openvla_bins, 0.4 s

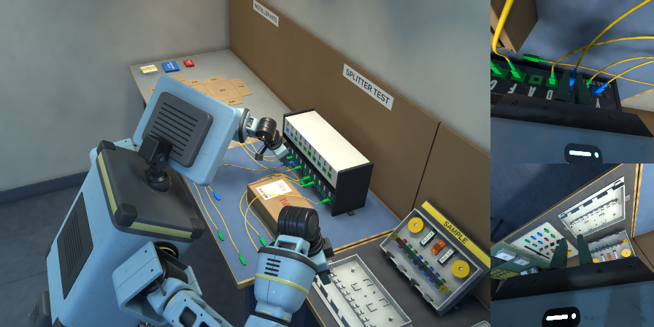R 195 275 1088, 38 70 60, -11 -61 78, 19. L 166 -5 1797, 42 59 69, -40 -56 72, 11. Base. Camera 1149, 0 -80 -61

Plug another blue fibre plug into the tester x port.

128 128 128 128 128 128 45 129 129 130 128 128 128 0 128 128 128
